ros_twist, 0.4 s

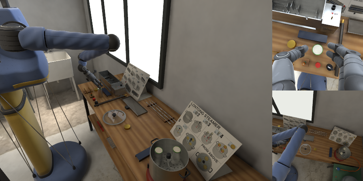R 559 93 150, 48 12 -87, 24 -97 0, 60, tips 0 -42 177, 15 41 178, -15 40 179. Base. Camera 296 -1335 916, 38 77 -51, 90 -44 -1

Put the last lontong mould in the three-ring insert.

twist: {linear: {x: -0.003, y: -0.003, z: -0.003}, angular: {x: 0.00, y: 0.00, z: 0.00}}
gripper: {position: 0.060}
thumb: {thumb_x: 0.000, thumb_y: 0.000, thumb_z: 0.000}
index: {index_x: 0.000, index_y: 0.000, index_z: 0.000}
middle: {middle_x: 0.000, middle_y: 0.000, middle_z: 0.000}
cmd_vel: {linear: {x: 0.000, y: 0.000}, angular: {z: 0.000}}
